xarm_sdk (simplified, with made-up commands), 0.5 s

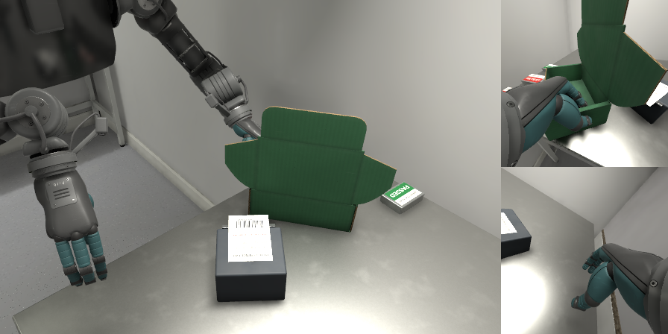R 554 -149 136, 0 0 -100, 97 -26 0, 65, tips 15 7 125, 21 87 126, 4 87 125, -12 87 122. L 515 226 61, 33 -44 -83, -81 -59 -1, 5, tips 15 -35 124, 20 -56 125, 4 -55 125, -12 -55 121. Camera 1042 -250 630, -60 53 -60, 65 76 0
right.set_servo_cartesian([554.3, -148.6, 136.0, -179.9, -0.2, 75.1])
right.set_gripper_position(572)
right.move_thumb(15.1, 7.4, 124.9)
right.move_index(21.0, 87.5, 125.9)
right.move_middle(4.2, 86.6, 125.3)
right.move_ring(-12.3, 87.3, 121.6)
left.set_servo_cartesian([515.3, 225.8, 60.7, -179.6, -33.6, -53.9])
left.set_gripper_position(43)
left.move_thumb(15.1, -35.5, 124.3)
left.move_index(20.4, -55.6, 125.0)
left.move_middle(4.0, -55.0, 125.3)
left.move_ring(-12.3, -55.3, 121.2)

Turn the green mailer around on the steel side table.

right.set_servo_cartesian([554.3, -148.8, 136.1, -179.9, -0.2, 75.1])
right.set_gripper_position(574)
right.move_thumb(15.2, 7.0, 124.9)
right.move_index(20.9, 87.3, 125.9)
right.move_middle(4.1, 86.4, 125.3)
right.move_ring(-12.3, 87.1, 121.6)
left.set_servo_cartesian([533.7, 202.3, 60.9, -180.3, -33.7, -32.5])
left.set_gripper_position(0)
left.move_thumb(16.2, -49.1, 119.9)
left.move_index(20.1, -48.4, 122.3)
left.move_middle(4.5, -48.3, 122.3)
left.move_ring(-12.2, -55.0, 120.8)
